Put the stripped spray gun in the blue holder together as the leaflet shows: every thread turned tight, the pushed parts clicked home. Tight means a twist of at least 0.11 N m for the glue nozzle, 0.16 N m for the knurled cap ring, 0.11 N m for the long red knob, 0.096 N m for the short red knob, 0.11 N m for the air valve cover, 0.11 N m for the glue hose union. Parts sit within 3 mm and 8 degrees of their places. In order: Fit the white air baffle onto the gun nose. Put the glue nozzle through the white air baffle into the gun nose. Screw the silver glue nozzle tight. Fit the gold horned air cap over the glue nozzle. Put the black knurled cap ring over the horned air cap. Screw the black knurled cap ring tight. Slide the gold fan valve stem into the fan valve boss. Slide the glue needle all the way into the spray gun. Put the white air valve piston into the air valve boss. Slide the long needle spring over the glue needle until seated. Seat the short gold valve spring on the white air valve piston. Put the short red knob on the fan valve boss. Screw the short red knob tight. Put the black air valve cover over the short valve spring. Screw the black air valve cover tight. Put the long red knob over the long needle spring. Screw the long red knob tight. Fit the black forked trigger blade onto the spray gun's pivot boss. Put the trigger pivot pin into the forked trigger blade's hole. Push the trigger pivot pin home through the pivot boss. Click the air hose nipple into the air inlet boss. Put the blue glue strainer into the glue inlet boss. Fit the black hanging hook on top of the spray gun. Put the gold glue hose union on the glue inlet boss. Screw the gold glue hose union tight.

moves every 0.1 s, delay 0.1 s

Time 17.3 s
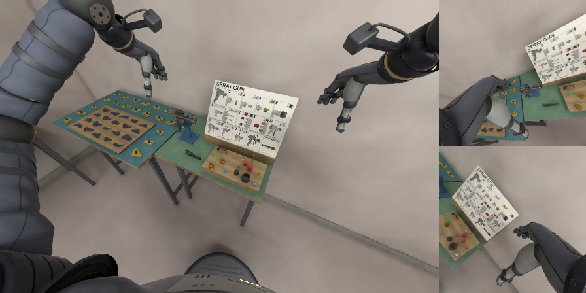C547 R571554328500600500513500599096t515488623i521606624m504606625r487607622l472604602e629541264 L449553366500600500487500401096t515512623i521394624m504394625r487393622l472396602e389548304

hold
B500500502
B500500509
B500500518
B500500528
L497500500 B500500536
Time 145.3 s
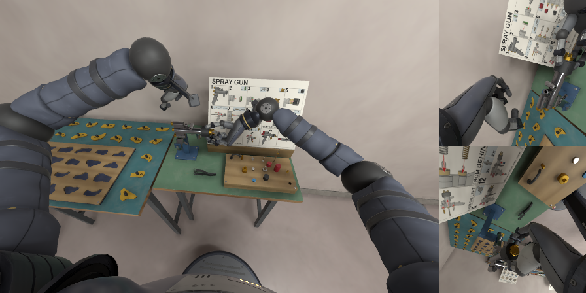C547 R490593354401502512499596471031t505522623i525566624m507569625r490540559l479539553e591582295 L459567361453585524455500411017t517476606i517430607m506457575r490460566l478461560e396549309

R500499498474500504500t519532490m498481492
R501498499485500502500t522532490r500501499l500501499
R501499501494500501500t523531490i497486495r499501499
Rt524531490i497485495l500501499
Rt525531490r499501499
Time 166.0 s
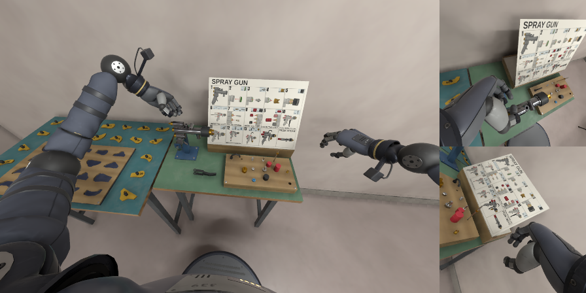C547 R604605341504591541449467580030t515524625i524569626m506569625r490540566l478539559e638557227 L463582362555568451475458413005t517468606i518439608m506457574r490460566l479461560e394578303

L539495502521515506500
L542496501521515507500
L544497500522515506500
L545498499522515506500
L546499498521515506500e521498512
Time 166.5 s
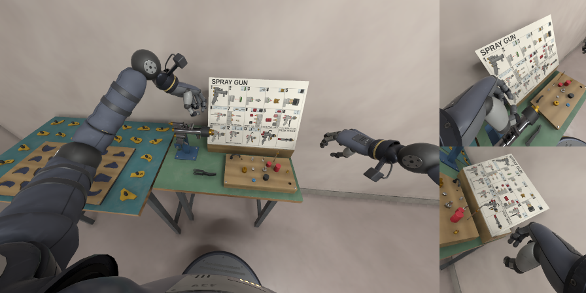C547 R604605341504591541449467580030t515524625i524569626m506569625r490540566l478539559e638557228 L485581364533590471452490413005t517468606i518439608m506457574r490460566l479461560e405578310

L547500497521515506500
L548502496522515506500
L548504495522515505500
L548505494522515505500
L547506493522515505500
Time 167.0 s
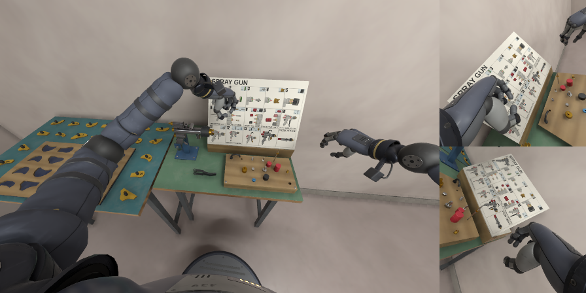C547 R604605341504591541449467580030t515524625i524569626m506569625r490540566l478539559e638557228 L510582363518598503428516432005t517468606i518439608m506457574r490460566l479461560e418577317

L547508492521515505500
L546509492521515506500
L544511492522515506500
L542513491522516505500
L540515490521516505500
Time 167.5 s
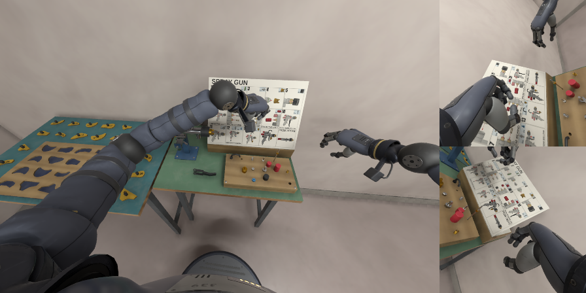C547 R604605341504591541449467580030t515524625i524569626m506569625r490540566l478539559e638557228 L536587360514591539410528466005t517468606i518439608m506457574r490460566l479461560e433579319

L537516491521516505500e518503500
L534518491521516505500
L531519491521516506500
L527521492521516506500
L523522493521516505500
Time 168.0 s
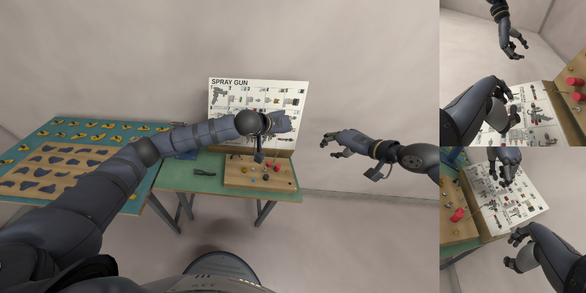C547 R604605341504591541449467580030t515524625i524569626m506569625r490540566l478539559e638557228 L557597356522569569403522510005t517468606i518439608m506457574r490460566l479461560e445582319

L518524494521516505500
L514525495520516506500
L508524497519515506500
L504522498517513505500
L501517499510508503500
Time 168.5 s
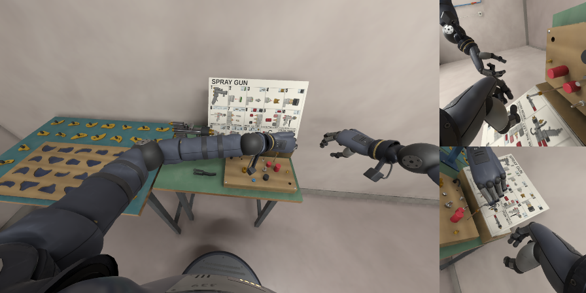C547 R604605341504591541449467579030t515524625i524569626m506569625r490540566l478539559e638557228 L564609354538544582409502541005t517468606i518439608m506457574r490460566l479461560e445585318

L500510500
L500505500
hold
L500500500
hold
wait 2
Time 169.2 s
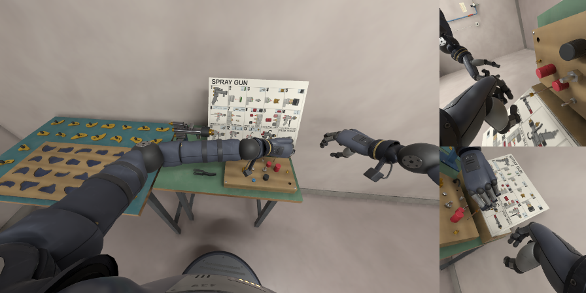C547 R604605341504591541449467579030t515524625i524569626m506569625r490540566l478539559e638557228 L564612354540542582410500544005t517468606i518439608m506457574r490460566l479461560e445586318

L500505500
L500510500
L500513499
L499512500t500496500i500504500
L499509500t500495500i501505500
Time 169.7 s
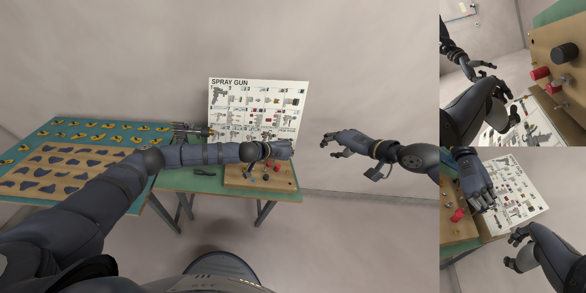C547 R604605341504591541449467579030t515524625i524569626m506569625r490540566l478539559e638557228 L564616354540542582410500544005t517468606i518439608m506457574r490460566l479461560e445588316

L500507500
Li501505500
Li500505500
Lt500499500i500505500
Lt500502499i500501499
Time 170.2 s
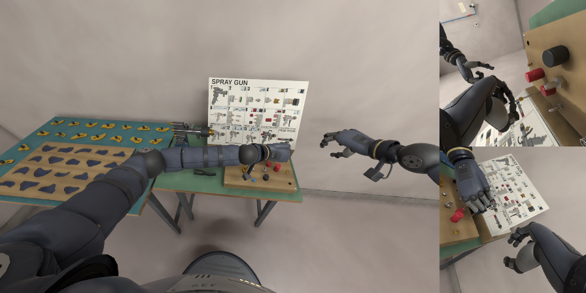C547 R604605341504591541449467579030t515524625i524569626m506569625r490540566l478539559e638557228 L564618354540542582410500544000t517463606i519446608m506457574r490460566l479461560e446590315

Lt500499498i500502498m500500498r500499498l500499498
Lm500500497r500500497l500500497
Lt500497499m500500497r500500497
Li500502499m500500497r500500497l500500498
Lm500500497r500500497l501499498
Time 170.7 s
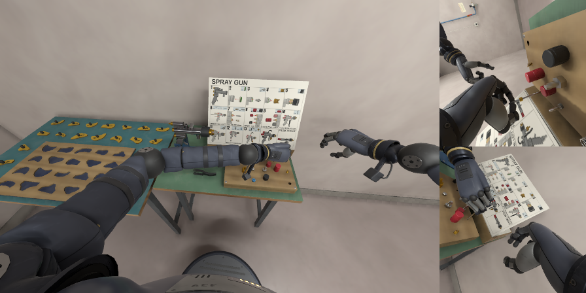C547 R604605341504591541449467579030t515524625i524569626m506569625r490540566l478539559e638557228 L564618354540542582410500544000t517463605i519447607m506457571r490460563l479461557e446590315

Lm500500497l501499498
L499498500m500500497r500499498l500499498
L500491500m500499498
L500481500r499499498
L500469500500500499500
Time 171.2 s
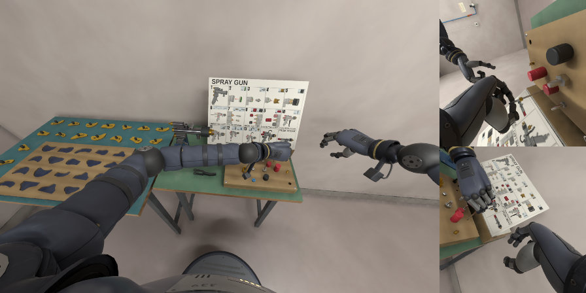C547 R604605341504591541449467579030t515524625i524569626m506569625r490540566l478539559e638557227 L564616354540542582410500544000t517463605i519447607m507456567r490459560l479460554e445589316

L498461500499499497500
L491456497494498489500
L481456495490497481500
L467462493489497479500
L457468492489497479500
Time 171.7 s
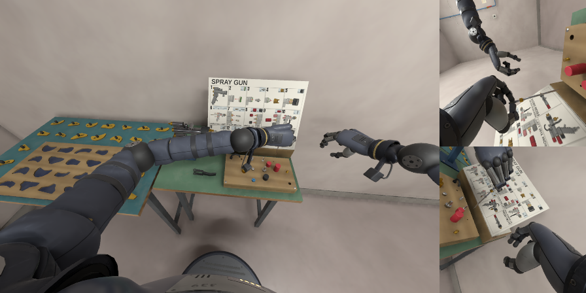C547 R604605341504591541449467579030t515524625i524569626m506569625r490540566l478539559e637557228 L559594353545542579411522539000t517463605i519447607m507456566r490459559l478459554e439585318

L451475491491498481500
L449481491492498483500
L448486492493498484500
L446490493494498485500
L445493495494498486500
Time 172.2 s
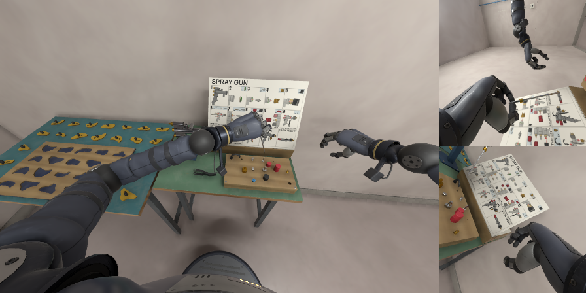C547 R604605341504591541449467579030t515524625i524569626m506569625r490540566l478539559e638557228 L532582348556538574423556530000t517463605i519447607m507456566r490459559l478459554e414596305

L445494495494499487500
L445496496495499487500
L445498498496498487500
L445500499496498488500
L445501499496499489500
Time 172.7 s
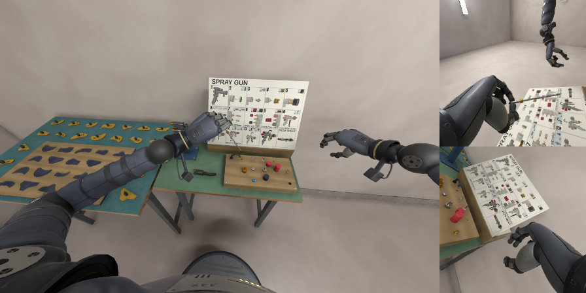C547 R604605341504591541449467579030t515524625i524569626m506569625r490540566l478539559e638557228 L502579346562531572438576521000t517463605i519447607m507456566r490459559l478459554e390598284

L445503501496499489500
L444504503496498488500
L444505503496498488500
L445506504497498489500
L446507506497498489500
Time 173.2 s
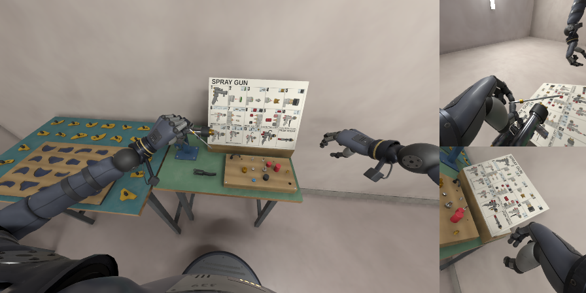C547 R604605341504591541449467579030t515524625i524569626m506569625r490540566l478539559e638557228 L472580347566523571455588514000t517463605i519447607m507456566r490459559l478459554e373590264

L446508508497498489500
L445510510497497489500
L445511511497497489500
L447511512498497488500
L448512514498496488500
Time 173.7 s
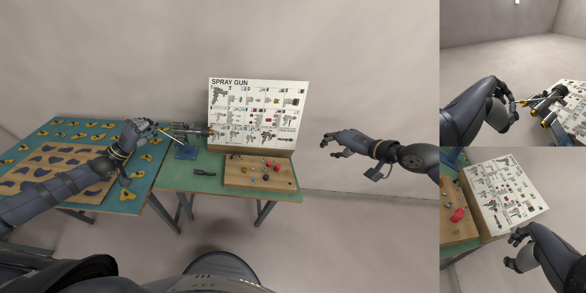C547 R604605341504591541449467579030t515524625i524569626m506569625r490540566l478539559e638557228 L443584352567513573474596507000t517463605i519447607m507456566r490459559l478459554e367580255

L451514516497495488500
L455515517497494487500
L465516518498492486500
L477515518498491485500
L496511511497491488500
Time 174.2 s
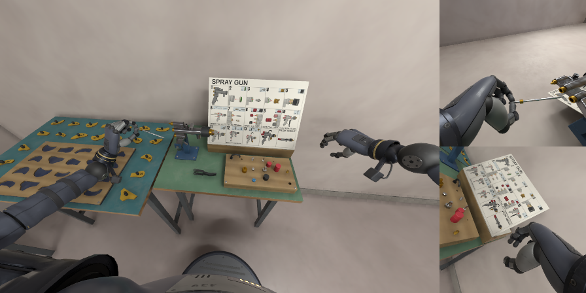C547 R605605341504591541449467579030t515524625i524569626m506569625r490540566l478539559e638557228 L420591361561500580498600501000t517463605i519447607m507456566r490459559l478459554e370587254

L513507504497492492500
L516503500
L511500499500498499500
L505500500
hold
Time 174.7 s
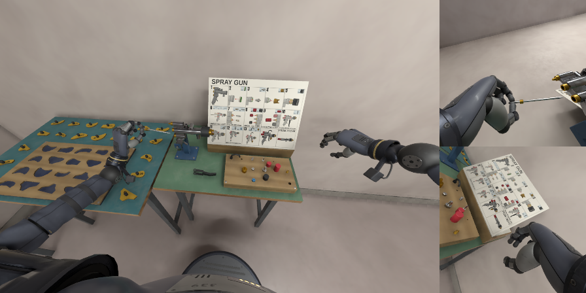C547 R604605341504591541449467579030t515524625i524569626m506569625r490540566l478539559e638557228 L424593363553496585508600499000t517463605i519447607m507456566r490459559l478459554e375597253

Lt501497499r500499500
hold
hold
L501500500500500498500
L501500500499500495500
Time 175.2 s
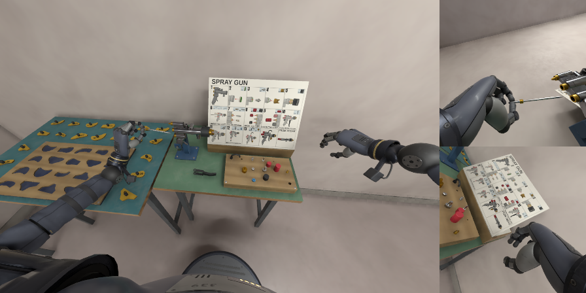C547 R604605341504591541449467579030t515524625i524569626m506569625r490540566l478539559e638557228 L424593363553496585508600499000t517463605i519447607m507456566r490458559l478459554e376598253

L501500499499500494500
L502500499500500494500
L502500500500500494500e503505501
L501500500499500494500
L501499500499500494500
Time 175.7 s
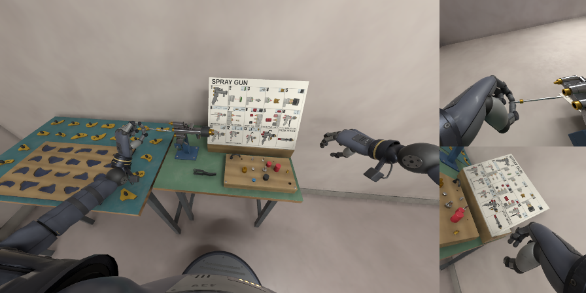C547 R604605341504591541449467580030t515524625i524569626m506569625r490540566l478539559e638557227 L425592363552491585521598498000t517463605i519447607m507456566r490458559l478459554e378601253

L501500500499500494500
hold
L501499500500500499500
L500499500
hold
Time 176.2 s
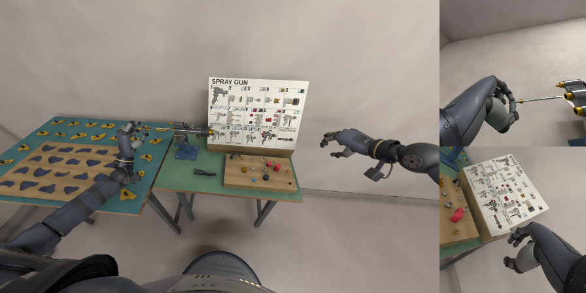C547 R604605341504591541449467579030t515524625i524569626m506569625r490540566l478539559e638557228 L426592363552489585526597497000t517463605i519447607m507456566r490458559l478459554e379602252

hold
hold
L501500500500501501500
L502500500
L506500500500500501500
L510500499
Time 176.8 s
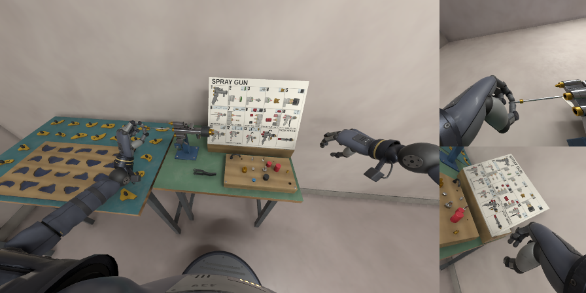C547 R605605341504591541449467579030t515524625i524569626m506569625r490540566l478539559e638557228 L426592363553490584525597497000t517463605i519447607m507456566r490458559l478459554e379602253

L512500498
L512500498
L509500499
L506500500
L505500500
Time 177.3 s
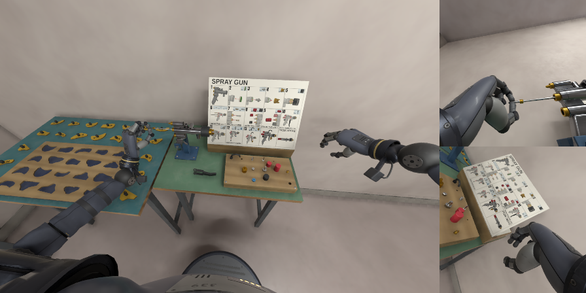C547 R604605341504591541449467579030t515524625i524569626m506569625r490540566l478539559e638557228 L432592362552490585525597497000t517463605i519447607m507456566r490458559l478459554e381605252

L504500499t502498500
L503500499
hold
hold
hold
L505499500
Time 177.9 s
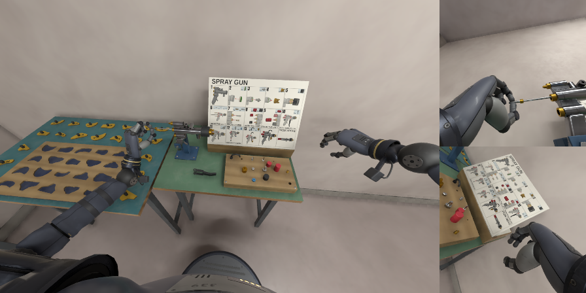C547 R604605341504591541449467579030t515524625i524569626m506569625r490540566l478539559e638557228 L434592362552490585524597497000t518463606i519447607m507456566r490458559l478459554e382606252

L511499499
L514500498
L514500498
L514499499
L513499499
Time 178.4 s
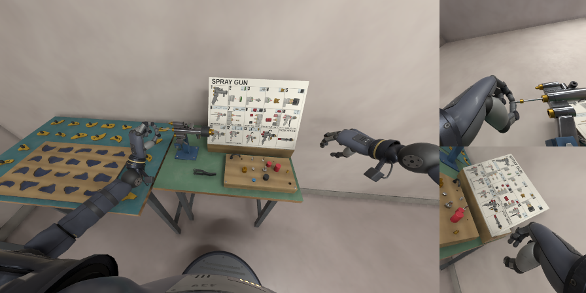C547 R604605341504591541449467579030t515524625i524569626m506569625r490540566l478539559e638557228 L440592362552490585524597497000t518463606i519447607m507456566r490458559l478459554e385609253

L513500498
L514500498
L514500499
L513500499
L513500498
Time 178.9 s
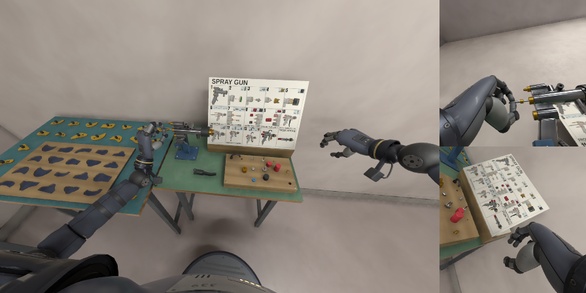C547 R604605341504591541449467579030t515524625i524569626m506569625r490540566l478539559e638557228 L447592361552490585525597497000t518463606i519447607m507456566r490458559l478459554e389613253

L513500498
L510500499500501500500
L506500500
L502500500
hold
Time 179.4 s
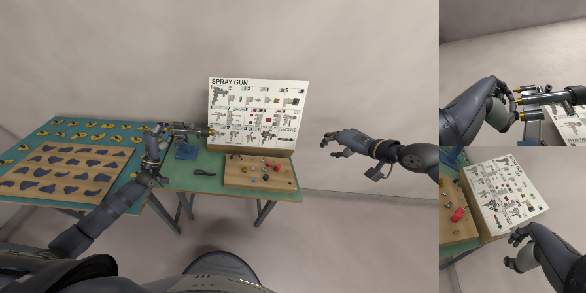C547 R604605341504591541449467579030t515524625i524569626m506569625r490540566l478539559e638557228 L452592360553490584524597496000t518463606i519447607m507456566r490458559l478459554e391615254

hold
Lt500499499i500501499
Lt501500500i500501500
Lt500502500i500498500
Lt500503500i499497500
Li500497500
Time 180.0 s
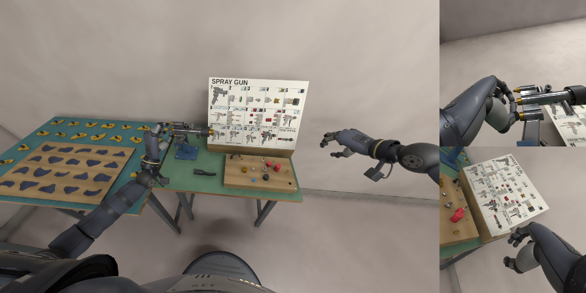C547 R604605341504591541449467579030t515524625i524569626m506569625r490540566l478539559e638557228 L452592360553490584524597496000t518464606i519446608m507456566r490458559l478459554e391614254

hold
L498500500i500497500m500500502r500500501l500500501
L494500500t500499501m500501504r500500502l500500502
L490501500m500501505r500499503
L489501501t500499500m500500505r500499503l500500502
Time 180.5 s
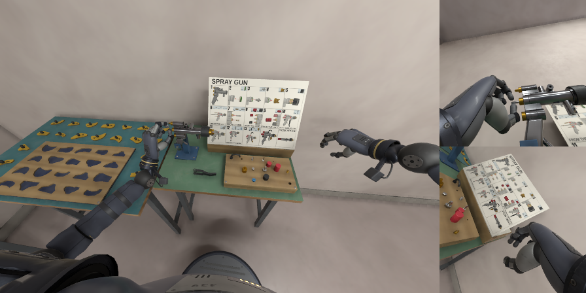C547 R604605341504591541449467579030t515524625i524569626m506569625r490540566l478539559e638557228 L451592360553490584524597496002t518466606i519441608m507456569r490458561l478460555e390614253

L491500501r500500502
Lr500500502l500500502
Lm500500501
Lt500497500i500504500r500502503l501501503
Lt499496500i500505500
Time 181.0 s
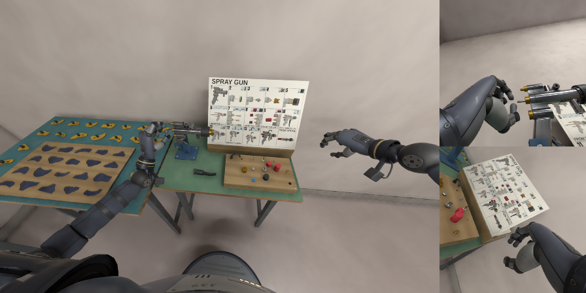C547 R604605341504591541449467579030t515524625i524569626m506569625r490540566l478539559e638557228 L448592361553490584524597496001t518465606i519441608m507456573r490458564l478460558e388612253

Li500505500
Lt500498500i501505500
Lt500499500
Lt500497500
Lt500496500
